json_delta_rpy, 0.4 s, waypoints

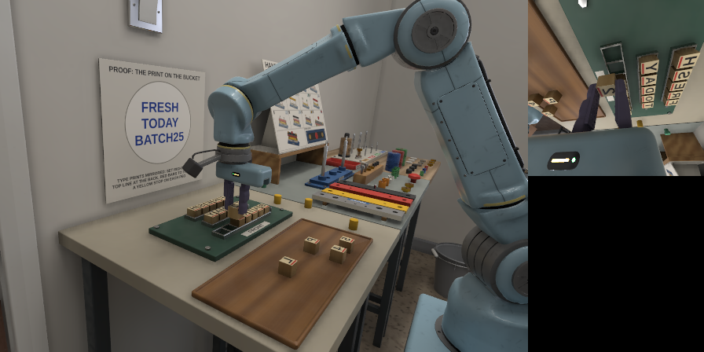R 533 177 71, -1 0 -100, 100 -1 -1, 23. Camera 171 663 291, 50 -83 -25, -84 -53 8

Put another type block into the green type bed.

{"arm": {"position": {"x": 11.6, "y": -0.2, "z": -13.1}, "rotation": {"roll": 0.1, "pitch": -0.5, "yaw": 0.8}, "grip": 0.29}}
